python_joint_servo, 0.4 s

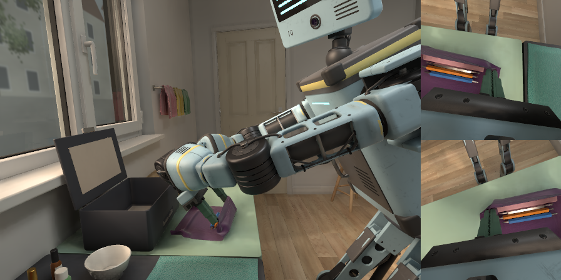R joints 88 12 -67 63 88 -113 57, 471 -85 51, -60 6 -80, 10 100 0, 2. L joints 93 7 -75 52 88 -114 41, 491 90 52, -60 6 -80, 11 99 0, 1. Torso joints 409. Base. Camera 390 794 389, 14 -98 -14, -99 -13 -5
right.servo_j([1.534, 0.213, -1.177, 1.092, 1.544, -1.968, 0.990])
right.gripper.move(0.002)
left.servo_j([1.632, 0.123, -1.308, 0.904, 1.540, -1.994, 0.711])
left.gripper.move(0.001)
torso.move(0.409)
base.move(0.000, 0.000, 0.000)

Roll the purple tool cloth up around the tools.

right.servo_j([1.575, 0.172, -1.255, 0.947, 1.606, -1.951, 0.909])
right.gripper.move(0.000)
left.servo_j([1.668, 0.056, -1.397, 0.727, 1.598, -1.979, 0.612])
left.gripper.move(0.000)
